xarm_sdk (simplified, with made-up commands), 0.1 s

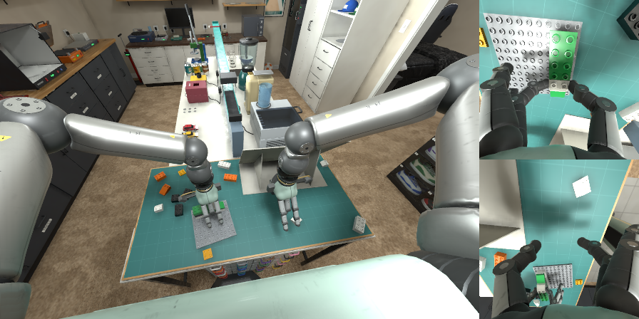R 381 -197 135, 0 0 -100, -99 -15 0, 59, tips 0 -39 145, 23 101 131, 0 38 146, -23 102 129. L 432 60 74, -1 -1 -100, 99 17 -1, 26, tips 0 22 144, 23 -78 145, 0 -21 145, -23 -79 145. Base. Camera 131 -13 694, 64 -10 -76, -15 -99 0
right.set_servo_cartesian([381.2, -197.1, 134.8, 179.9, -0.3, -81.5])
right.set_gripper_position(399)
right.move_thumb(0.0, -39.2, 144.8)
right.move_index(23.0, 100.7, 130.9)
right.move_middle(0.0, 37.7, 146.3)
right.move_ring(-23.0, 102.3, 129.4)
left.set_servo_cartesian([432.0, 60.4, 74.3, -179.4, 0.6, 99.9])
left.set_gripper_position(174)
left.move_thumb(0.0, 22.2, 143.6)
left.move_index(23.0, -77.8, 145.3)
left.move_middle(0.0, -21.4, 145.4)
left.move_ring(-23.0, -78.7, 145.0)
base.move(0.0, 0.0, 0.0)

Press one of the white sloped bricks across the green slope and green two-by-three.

right.set_servo_cartesian([381.9, -197.1, 135.1, 179.9, -0.2, -81.5])
right.set_gripper_position(402)
right.move_thumb(0.0, -40.3, 144.7)
right.move_index(23.0, 103.6, 128.0)
right.move_middle(0.0, 37.6, 146.2)
left.set_servo_cartesian([431.7, 61.0, 73.5, -179.3, 0.5, 99.9])
left.move_thumb(0.0, 22.5, 143.4)
left.move_index(23.0, -77.7, 145.3)
left.move_middle(0.0, -20.7, 146.2)
left.move_ring(-23.0, -78.6, 145.1)
base.move(-0.1, 0.0, 0.0)
